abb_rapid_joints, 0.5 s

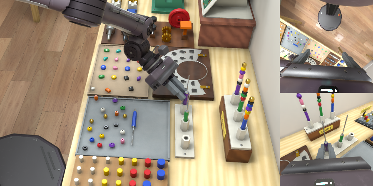R joints 79 37 -122 72 -60 -55 11, 597 -444 81, 45 -73 -52, -85 -52 -1, 12. L joints 155 7 -109 116 -46 53 -150, 304 -52 413, 0 0 -100, 0 100 0, 110. Torso joints 856. Base. Camera 85 -1170 922, 32 65 -69, 90 -43 2
T_ROB_R: MoveAbsJ [79.3,37.4,-121.8,71.5,-59.6,-55.3,10.8], vmax, fine, tool0;
T_ROB_R: g_MoveTo 11.9;
T_ROB_L: MoveAbsJ [155.3,6.7,-108.6,115.7,-46.0,53.0,-150.1], vmax, fine, tool0;
T_ROB_L: g_MoveTo 110.0;
Set_torso [855.9];
Set_base [0.0,0.0,0.0];

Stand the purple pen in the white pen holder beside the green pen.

T_ROB_R: MoveAbsJ [77.9,36.3,-122.3,69.4,-57.6,-54.8,10.0], vmax, fine, tool0;
T_ROB_R: g_MoveTo 25.8;
T_ROB_L: MoveAbsJ [155.2,6.6,-108.7,115.4,-45.9,53.1,-150.2], vmax, fine, tool0;
